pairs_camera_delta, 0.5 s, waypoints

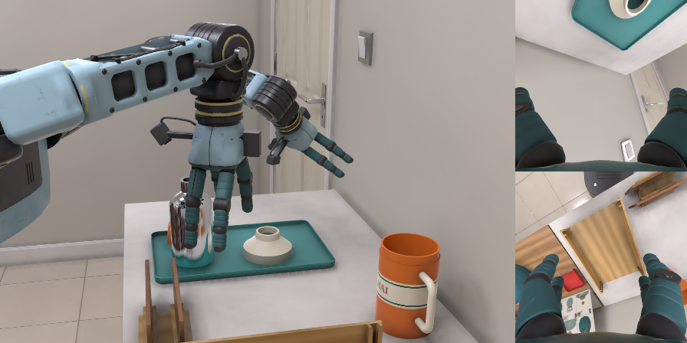R -48 64 810, 0 95 31, 24 -30 92, 112, tips 19 -66 131, 19 66 131, -19 66 131, -19 -66 131. L 115 -35 1348, 38 47 80, -76 -33 56, 112, tips 19 91 115, 19 -94 113, -19 -94 113, -19 94 113. Base. Camera 663, 0 -95 -31

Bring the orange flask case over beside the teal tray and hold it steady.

R: position x=+0 y=+0 z=+0 rotation rx=+0.0 ry=+0.0 rz=+0.0 | L: position x=+74 y=+51 z=-71 rotation rx=+56.9 ry=+45.6 rz=+51.4 thumb thumb_x=+0 thumb_y=+3 thumb_z=-2 index index_x=+0 index_y=+0 index_z=+0 middle middle_x=+0 middle_y=+0 middle_z=+0 ring ring_x=+0 ring_y=+0 ring_z=+0 | base forward=+0 left=+0 turn_left=+0.0
